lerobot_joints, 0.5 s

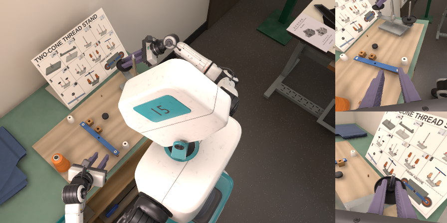R joints 12 47 2 91 -96 59 -44, 583 -350 141, 68 52 -53, 61 -79 0, 21. L joints 14 54 -28 134 -108 60 -18, 377 85 144, 28 -70 -66, -93 -37 0, 34. Torso joints 394. Base. Camera -78 318 1334, 25 -41 -88, -84 -54 1
{"right_j1.pos": 12.4, "right_j2.pos": 46.8, "right_j3.pos": 1.7, "right_j4.pos": 91.4, "right_j5.pos": -96.0, "right_j6.pos": 58.8, "right_j7.pos": -43.6, "right_grip.pos": 16, "left_j1.pos": 14.4, "left_j2.pos": 53.5, "left_j3.pos": -27.9, "left_j4.pos": 133.5, "left_j5.pos": -108.4, "left_j6.pos": 59.9, "left_j7.pos": -18.0, "left_grip.pos": 26, "t1.pos": 393.6, "forward.pos": 0.0, "left.pos": 0.0, "turn_left.pos": 0.0}

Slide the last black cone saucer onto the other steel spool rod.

{"right_j1.pos": 11.1, "right_j2.pos": 44.8, "right_j3.pos": 0.9, "right_j4.pos": 88.6, "right_j5.pos": -95.7, "right_j6.pos": 56.6, "right_j7.pos": -47.9, "right_grip.pos": 27, "left_j1.pos": 14.4, "left_j2.pos": 53.5, "left_j3.pos": -27.9, "left_j4.pos": 133.5, "left_j5.pos": -108.4, "left_j6.pos": 59.9, "left_j7.pos": -18.0, "left_grip.pos": 26, "t1.pos": 393.6, "forward.pos": 0.2, "left.pos": 0.1, "turn_left.pos": 0.0}
